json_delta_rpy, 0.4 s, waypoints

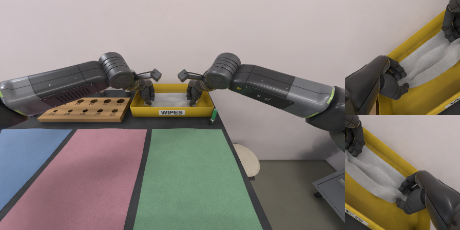R 704 -83 20, 12 12 -99, 98 14 13, 18, tips 16 32 123, 21 64 124, 4 66 124, -13 63 122, -28 65 109. L 706 99 19, 11 -12 -99, -98 13 -12, 17, tips 16 -32 122, 21 -64 124, 4 -65 124, -13 -62 122, -27 -64 109. Base. Head 0 20. Camera 273 0 312, 75 0 -66, 0 -100 0

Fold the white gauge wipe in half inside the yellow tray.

{"right": {"position": {"x": -1.0, "y": 0.6, "z": 2.4}, "rotation": {"roll": 1.1, "pitch": -6.6, "yaw": -0.1}, "grip": 0.19, "thumb": {"thumb_x": -1.0, "thumb_y": -1.1, "thumb_z": 0.5}, "index": {"index_x": 0.0, "index_y": -0.2, "index_z": 0.0}, "middle": {"middle_x": 0.0, "middle_y": -1.4, "middle_z": 0.0}, "ring": {"ring_x": 0.0, "ring_y": -2.7, "ring_z": 0.0}, "little": {"little_x": -0.2, "little_y": -2.4, "little_z": 0.0}}, "left": {"position": {"x": -0.6, "y": 0.5, "z": 3.5}, "rotation": {"roll": -0.8, "pitch": -6.6, "yaw": 0.0}, "grip": 0.19, "thumb": {"thumb_x": 0.0, "thumb_y": 1.7, "thumb_z": 1.4}, "index": {"index_x": 0.0, "index_y": 0.4, "index_z": -0.1}, "middle": {"middle_x": 0.0, "middle_y": 0.8, "middle_z": 0.0}, "ring": {"ring_x": 0.0, "ring_y": 2.1, "ring_z": 0.0}, "little": {"little_x": -0.1, "little_y": 2.8, "little_z": 0.0}}, "base": {"forward": 0.0, "left": -0.1, "turn_left": 0.0}}
